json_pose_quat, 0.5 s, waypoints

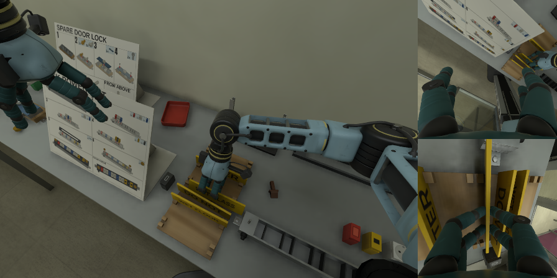R 361 -43 47, -29 19 -94, -79 51 34, 0, tips 19 -8 130, 19 8 131, -19 8 131, -19 -9 131. L 409 217 352, 0 0 -100, 0 -100 0, 112, tips 19 66 131, 19 -66 131, -19 -66 131, -19 66 131. Base. Head -7 52. Camera 128 -8 597, 61 -7 -79, -12 -99 0
{"right": {"position": [0.361, -0.043, 0.047], "rotation": [0.083, 0.471, -0.865, -0.152], "gripper": 0.000, "thumb": [0.019, -0.008, 0.130], "index": [0.019, 0.008, 0.131], "middle": [-0.019, 0.008, 0.131], "ring": [-0.019, -0.009, 0.131]}, "left": {"position": [0.409, 0.217, 0.352], "rotation": [0.000, -1.000, 0.000, 0.001], "gripper": 0.112, "thumb": [0.019, 0.066, 0.131], "index": [0.019, -0.066, 0.131], "middle": [-0.019, -0.066, 0.131], "ring": [-0.019, 0.066, 0.131]}, "base": [0.000, 0.000, 0.000], "head": [-0.118, 0.906]}

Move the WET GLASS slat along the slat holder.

{"right": {"position": [0.366, -0.046, 0.093], "thumb": [0.019, 0.007, 0.123], "index": [0.019, -0.015, 0.118], "middle": [-0.019, -0.013, 0.118], "ring": [-0.019, 0.014, 0.118]}, "left": {"rotation": [0.001, -1.000, 0.000, 0.001]}, "base": [0.000, -0.001, 0.000]}
